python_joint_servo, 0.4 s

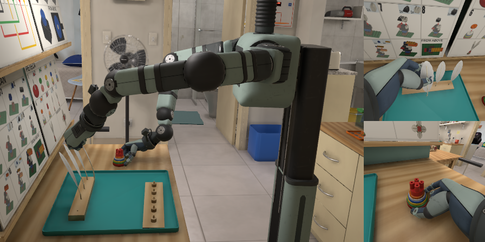R joints 81 19 34 93 0 63 21, 537 -114 813, 50 51 -70, 71 -70 0, 29, tips 13 11 104, 13 68 106, 6 37 53, -8 36 47. L joints 93 54 74 84 36 -7 -11, 602 225 1002, 0 -75 -66, -86 -34 39, 0, tips 12 -35 104, 20 -45 105, 5 -45 105, -8 -36 46. Torso joints 818. Base. Camera 325 1257 1364, -1 -96 -27, -100 0 4
right.servo_j([1.407, 0.336, 0.595, 1.627, -0.003, 1.094, 0.371])
right.gripper.move(0.029)
right.move_thumb(0.013, 0.011, 0.104)
right.move_index(0.013, 0.068, 0.106)
right.move_middle(0.006, 0.037, 0.053)
right.move_ring(-0.008, 0.036, 0.047)
left.servo_j([1.622, 0.939, 1.298, 1.473, 0.637, -0.119, -0.191])
left.gripper.move(0.000)
left.move_thumb(0.012, -0.035, 0.104)
left.move_index(0.020, -0.045, 0.105)
left.move_middle(0.005, -0.045, 0.105)
left.move_ring(-0.008, -0.036, 0.046)
torso.move(0.818)
base.move(0.000, 0.000, 0.000)

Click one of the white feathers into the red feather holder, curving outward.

right.servo_j([1.113, 0.408, 1.130, 1.555, 0.379, 1.346, 0.417])
right.gripper.move(0.014)
right.move_thumb(0.014, 0.023, 0.103)
right.move_index(0.014, 0.056, 0.104)
left.servo_j([1.615, 0.769, 1.319, 1.691, 0.679, 0.303, 0.201])
left.move_thumb(0.013, -0.045, 0.100)
left.move_index(0.019, -0.041, 0.103)
left.move_middle(0.005, -0.041, 0.103)
